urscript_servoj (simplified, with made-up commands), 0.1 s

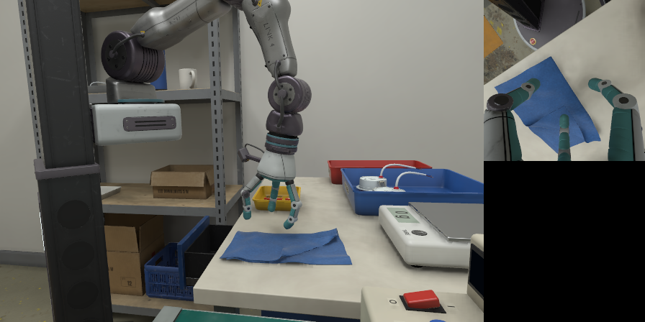R joints 61 62 103 27 -45, 218 -282 795, -9 17 -98, 96 -25 -14, 73, tips 0 -44 123, 38 22 123, -37 22 123. Torso joints 666. Camera -153 -757 987, 54 83 -14, 83 -55 -3
servoj([1.0579, 1.0831, 1.7894, 0.4635, -0.7923])
rq_move(98)
set_thumb([0.000, -0.044, 0.123])
set_index([0.038, 0.022, 0.123])
set_middle([-0.037, 0.022, 0.123])
set_torso([0.666])

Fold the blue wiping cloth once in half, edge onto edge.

servoj([1.0584, 1.0850, 1.7836, 0.4640, -0.7657])
rq_move(137)
set_thumb([0.000, -0.032, 0.123])
set_index([0.028, 0.016, 0.123])
set_middle([-0.027, 0.016, 0.123])
